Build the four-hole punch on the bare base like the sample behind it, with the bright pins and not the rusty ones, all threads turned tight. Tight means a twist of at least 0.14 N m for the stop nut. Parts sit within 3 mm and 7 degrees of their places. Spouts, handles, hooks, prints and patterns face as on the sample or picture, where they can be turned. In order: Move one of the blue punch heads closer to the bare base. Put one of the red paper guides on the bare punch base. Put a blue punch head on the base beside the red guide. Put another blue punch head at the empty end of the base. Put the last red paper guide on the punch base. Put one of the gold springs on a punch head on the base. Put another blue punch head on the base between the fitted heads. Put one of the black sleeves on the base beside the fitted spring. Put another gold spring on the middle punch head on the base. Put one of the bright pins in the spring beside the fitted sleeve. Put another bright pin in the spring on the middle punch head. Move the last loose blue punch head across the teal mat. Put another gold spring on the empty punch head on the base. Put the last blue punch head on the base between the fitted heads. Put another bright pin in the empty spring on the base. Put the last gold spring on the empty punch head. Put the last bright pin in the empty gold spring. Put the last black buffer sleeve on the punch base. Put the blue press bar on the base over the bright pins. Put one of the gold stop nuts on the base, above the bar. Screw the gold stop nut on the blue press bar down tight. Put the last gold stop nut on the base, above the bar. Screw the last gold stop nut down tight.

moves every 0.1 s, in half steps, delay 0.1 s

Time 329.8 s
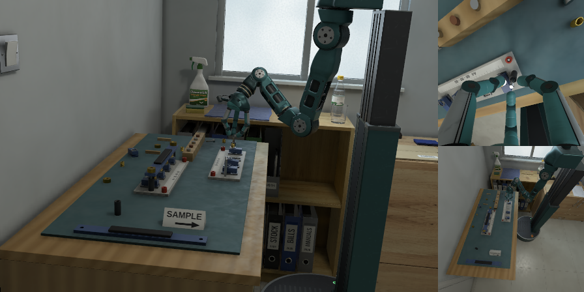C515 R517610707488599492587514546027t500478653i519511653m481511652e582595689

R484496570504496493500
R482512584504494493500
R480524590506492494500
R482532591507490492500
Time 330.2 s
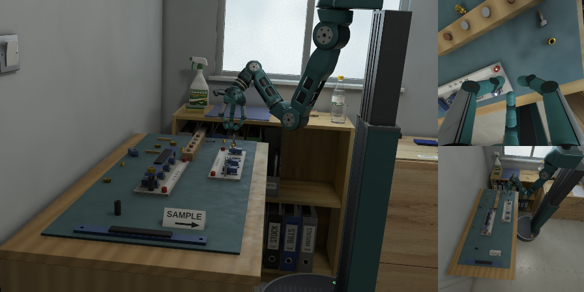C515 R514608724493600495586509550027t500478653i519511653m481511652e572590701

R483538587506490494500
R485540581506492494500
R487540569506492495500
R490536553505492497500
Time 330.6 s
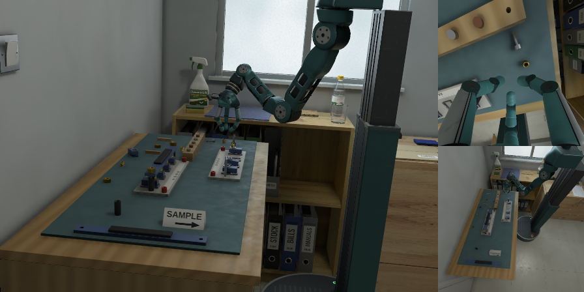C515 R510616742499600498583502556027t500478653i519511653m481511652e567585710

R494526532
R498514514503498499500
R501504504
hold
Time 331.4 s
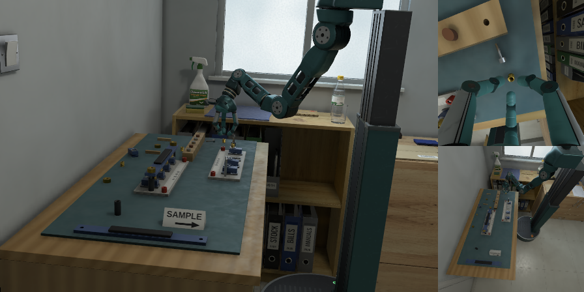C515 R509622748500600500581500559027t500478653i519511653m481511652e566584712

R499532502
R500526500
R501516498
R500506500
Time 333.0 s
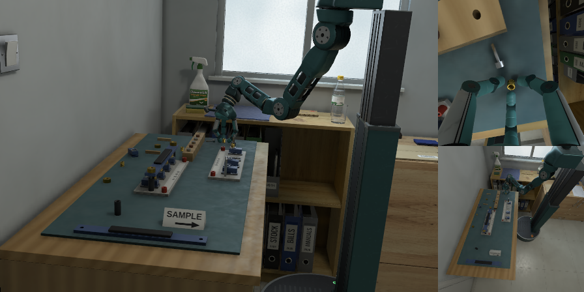C515 R510629748500600500581500559023t500481653i517510653m483510653e568585711

Rt500506500i495497500m504497500
Rt500506500i495497500m504497500
Rt500506499i494497499m505497500
Rt500503499i496498498m503498499
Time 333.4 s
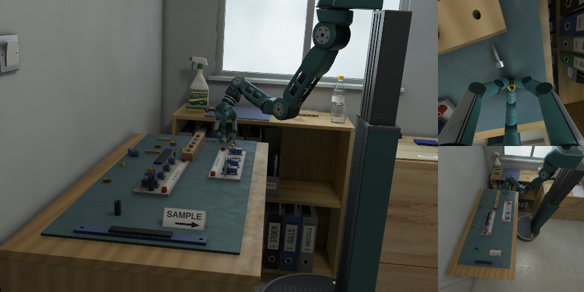C515 R510629748500600500581500559012t500487654i513507654m487508653e568585711

Rt500504497i494496496m505497497
R500498500
R500494500
R499484497
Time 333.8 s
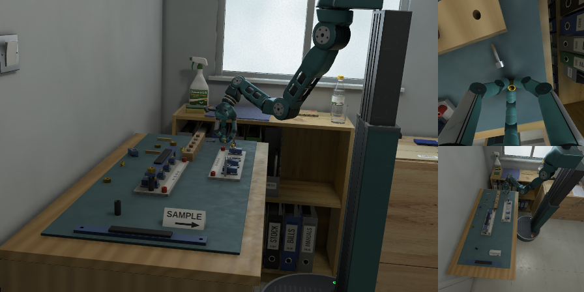C515 R510629748500600500581500559011t500487653i512507653m487507653e568585711

R500470492
R499460477
R497454455
R498454432
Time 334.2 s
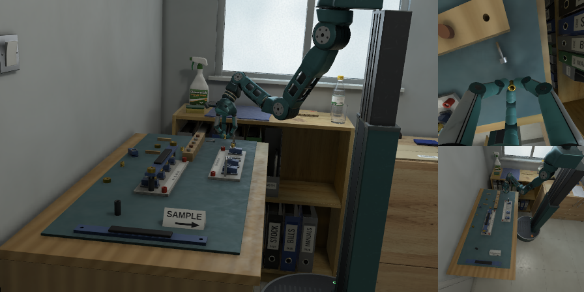C515 R509622745500600500581500558011t500487653i512507653m487507653e567586709

R497456415
R496460405
R497462403
R500464401498498499500
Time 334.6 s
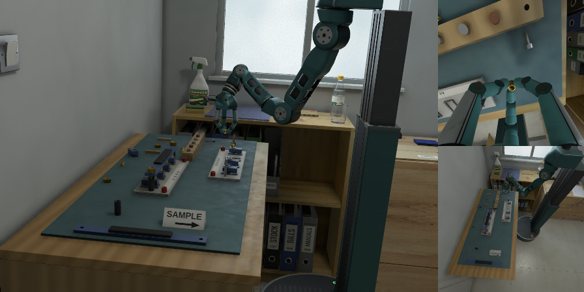C515 R509613727500600501581500559011t500487652i512507653m487507653e568589701

R500470401498496499500
R500480401498494499500
R503492398498494499500
R503502398500494500500
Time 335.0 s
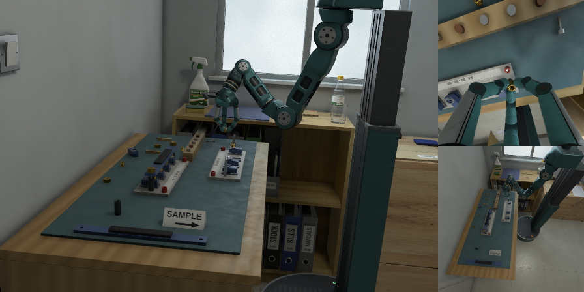C515 R509607705500600500579500561011t500487652i512507653m487507653e569591692

R503510396500492500500
R503514396498492499500
R505516397498492499500
R507516397499490502500
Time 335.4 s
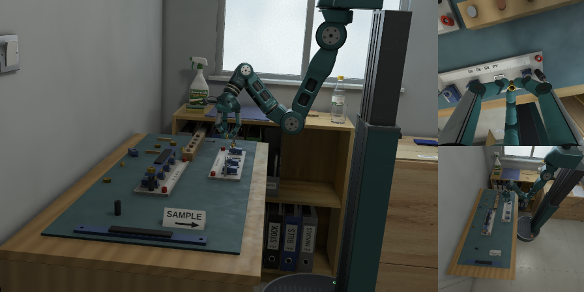C515 R509609683500600501576499565011t500487652i512507653m487507653e573594683

R507516399499490502500
R507518412498492499500
R505522430498494499500
R504522455
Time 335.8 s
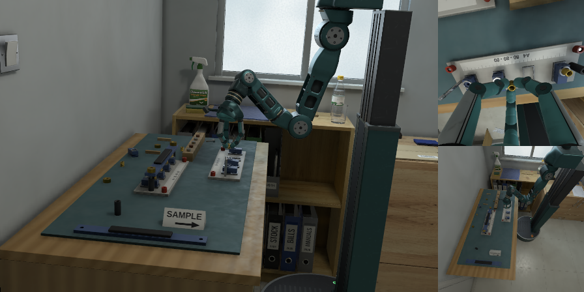C515 R511612665500600501572499570011t500487652i512507653m487507653e576594678

R503516478
R500508492
hold
hold
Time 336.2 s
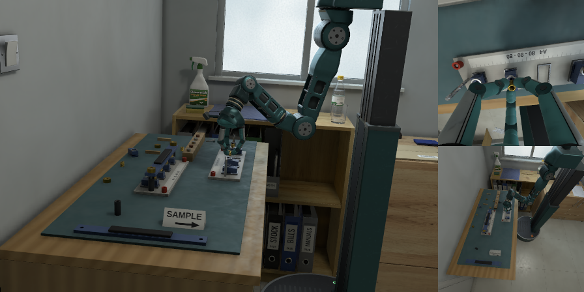C515 R511616658500600500571500571011t500487652i512507653m487507653e578595677

hold
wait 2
R499504502
R499508502
R501514503
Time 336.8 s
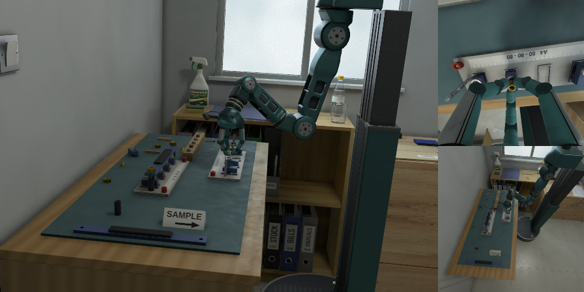C515 R511617658500600500571500571011t500487652i512507653m487507653e579595677

R501516503
R500514500
R498512499
hold
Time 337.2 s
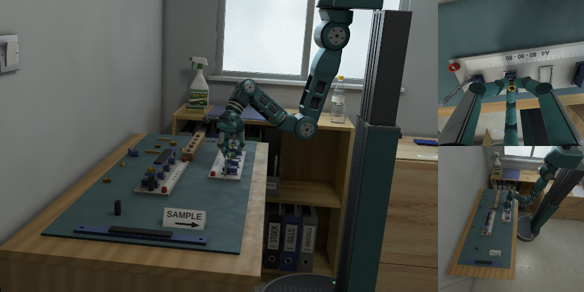C515 R511619658500600500571500571011t500488652i512507653m487508653e580595677

R500506500t500503499i495497498m506497497
hold
hold
hold
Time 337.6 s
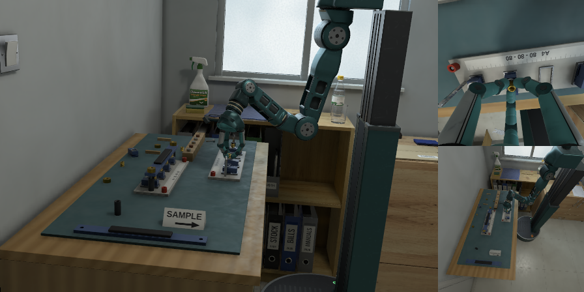C515 R511619658499600500571500571011t500487652i512507653m487508653e580595677

R500502500
R500498500
hold
hold
hold
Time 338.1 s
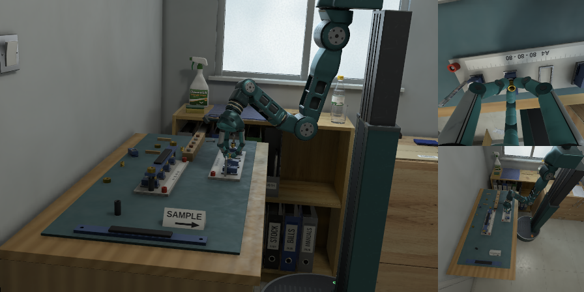C515 R511619658500600500571500571011t500487653i512507653m487507652e580595677

R500504500
R500506500
R500506500
hold
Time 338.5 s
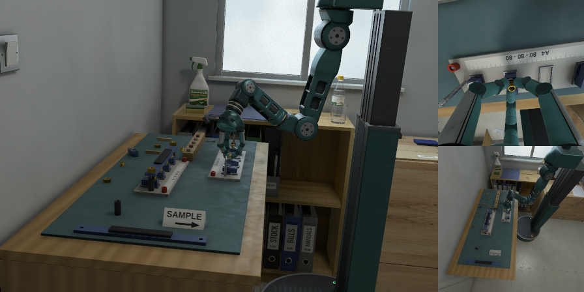C515 R511619658499600500571500571011t500487653i512507653m487507652e580595677

hold
R500506500
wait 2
R500502500
R500498500
R500498500
hold
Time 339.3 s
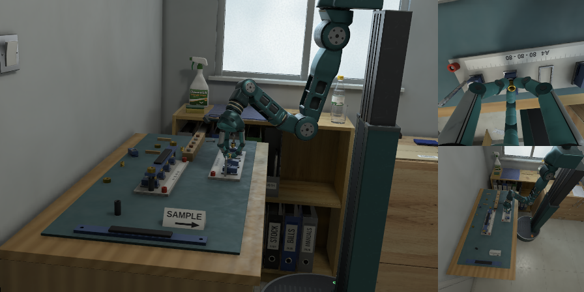C515 R511619658500600500571500571011t500487653i512507653m487507652e580595677

R503502499
hold
R502504501
R500508500
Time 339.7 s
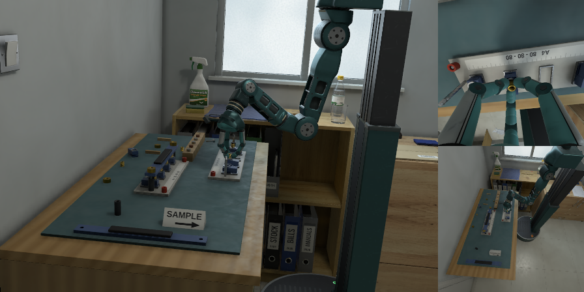C515 R512619658500600500571500571012t500487653i512507653m487507652e581595677

hold
hold
hold
R500500500
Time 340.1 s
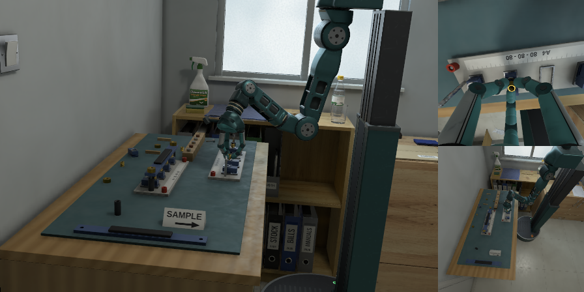C515 R511620658500600500571500571011t500487653i512507653m488507652e581595677

R500498500
R497498501
R495500503
hold
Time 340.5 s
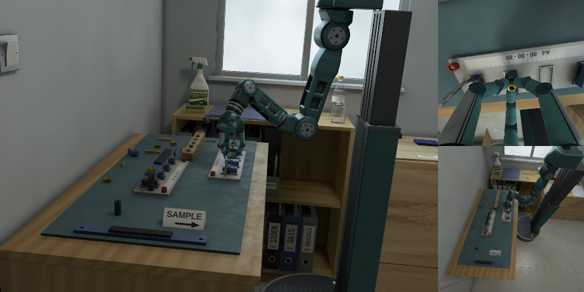C515 R511619658500600500571500571011t500487653i513507653m487507652e580595677

R498502499
hold
R500502500
hold
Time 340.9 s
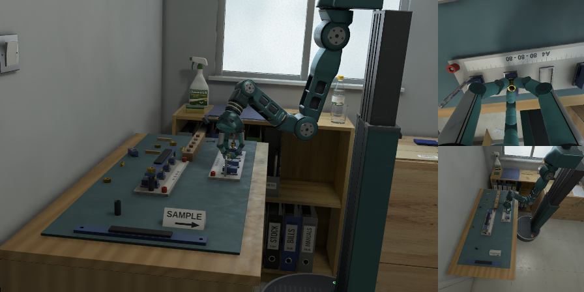C515 R511620658500600500571500571011t500487653i512507653m487507652e580595677

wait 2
R500502500t500502499i497498499m502499499
Rt500501500i499500500m501500500
R502500501t500499500i501500500m499500500
R502498501t500498500i501501500m498501500
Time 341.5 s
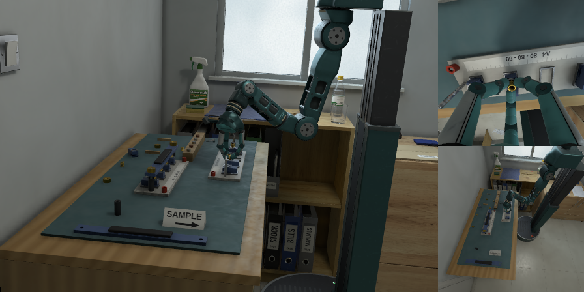C515 R511620658500600500571500571013t500487653i513508654m487507652e580595677

R500494500t500497500i502501500m498501500
R498488499500498500500t500497500i503501500m497501500
R497474503500496500500t500492500i507504499m493504500
R493460510501490504500t500491499i507504499m493504500
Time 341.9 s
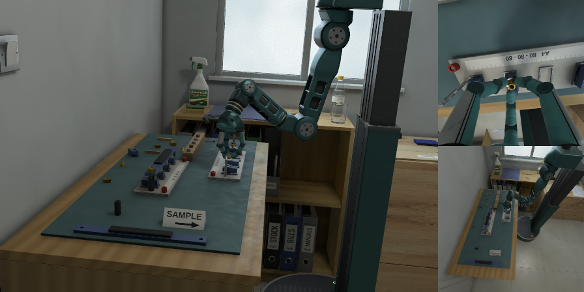C515 R511618658500600500570500571019t500483653i516509654m484509652e579595677

R477460526501476511500m495503500
R460466542502462515500
R441478555504450520500t500499500
R428488563507444523500
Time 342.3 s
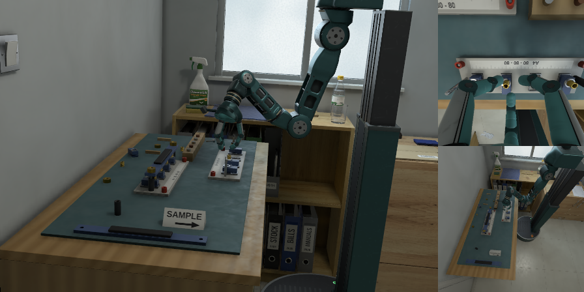C515 R505610665491600500554505584033t500475652i522512653m479512652e571593680

R420494567510444522500
R416494568512448523500
R417496570514452521500
R418498573514454521500
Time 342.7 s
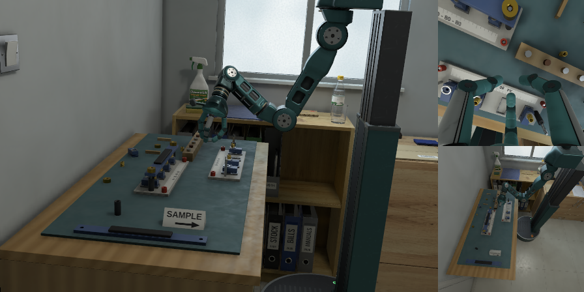C515 R487609680474597501515504599034t500475652i522513653m478512652e558587687

R424500577517456520500
R427500580519458521500
R432500583519458519500
R437502587521458519500
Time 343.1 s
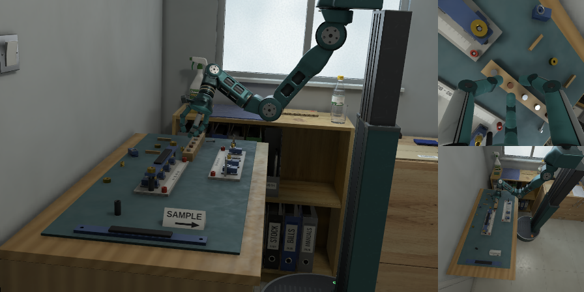C515 R470609696460592501484491598034t500475652i522513653m478512652e547579696

R446502592523458520500
R453504596526460519500
R464504602528460519500
R474506603529458520500
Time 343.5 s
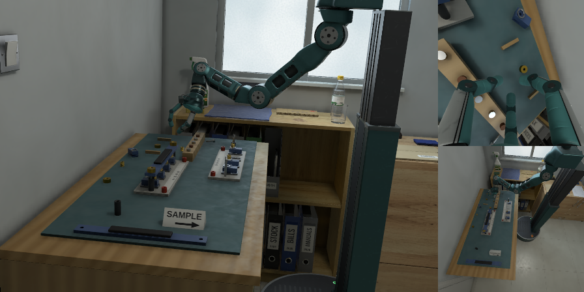C515 R459609717448585503458471586034t500475652i522513653m478512652e540569706

R490508604531458520500
R502508606536460520500
R521508599536462520500
R542508587536464518500
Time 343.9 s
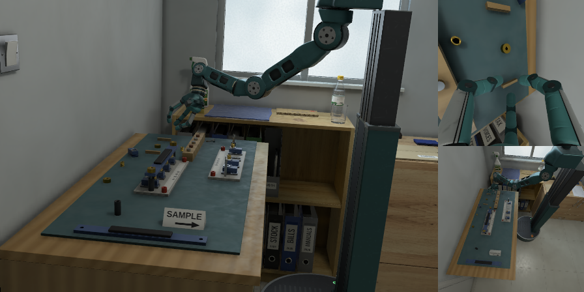C515 R457611740435576504441446560034t500475652i522513653m478512652e541565714

R566508563534468517500
R585506537531474514500
R598506510526480510500
R604506491522484509500
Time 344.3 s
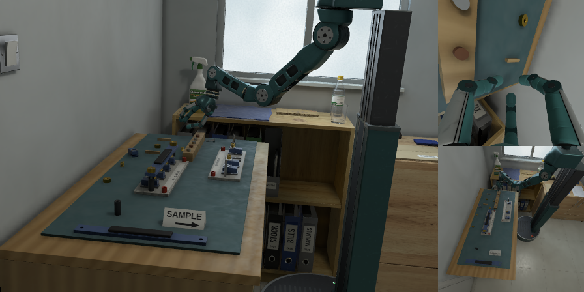C515 R470612751427568505438430535034t500475652i522513653m478512652e552575714

R607510481518484508500
R605512481519484506500
R597518486518482502500
R584528493515482498500
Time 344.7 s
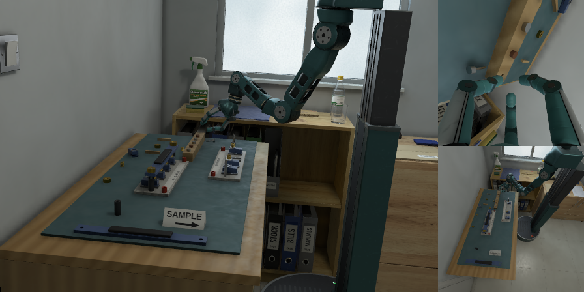C515 R495614748422562506439422513034t500475652i522513653m478512652e574590703

R559536500509484497500
R534540504506488495500
R513532504
R504520501501498498500
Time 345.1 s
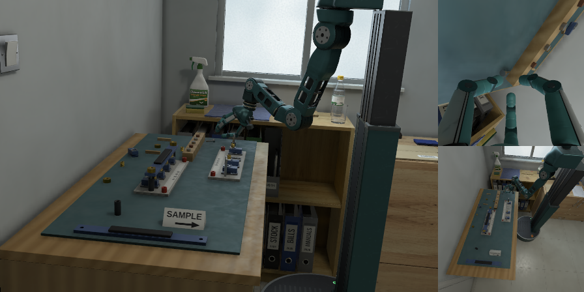C515 R506622748423564502436423501034t500475652i522513653m478512652e580593699

hold
R500502500
hold
hold
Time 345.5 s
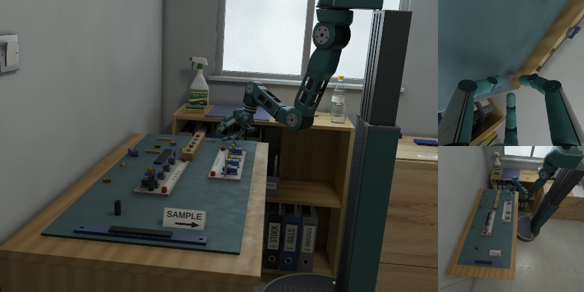C515 R506624748423564501436423501034t500475652i522513653m478512652e580593699

hold
Rt500502500
Rt500504499
Rt500505498
Rt500505498
Rt500505498
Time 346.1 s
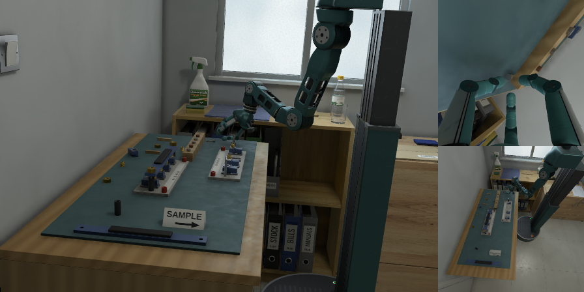C515 R506624748423564501436423501031t500479651i522513653m478512652e580593699

Rt500505498
Rt500505498
Rt500505498
Rt500505498
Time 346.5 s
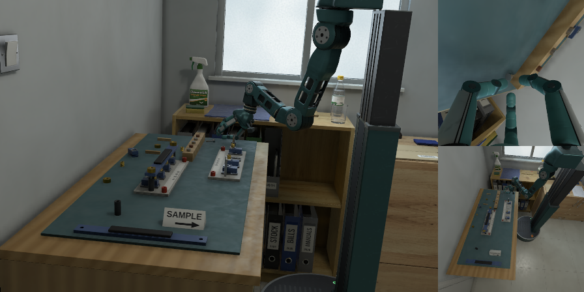C515 R506624748423564501436423501026t500486648i522513653m478512652e580593699

Rt500505498
Rt500505497
Rt500505497
R496502501t500510493
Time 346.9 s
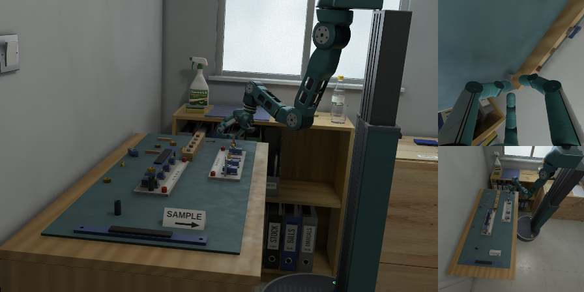C515 R506624748423564501436423501022t500492645i522513653m478512652e580593699

R482508503t500510493
R469518505t500510493
R472524504500502500500t500508493
R482526503t500508494
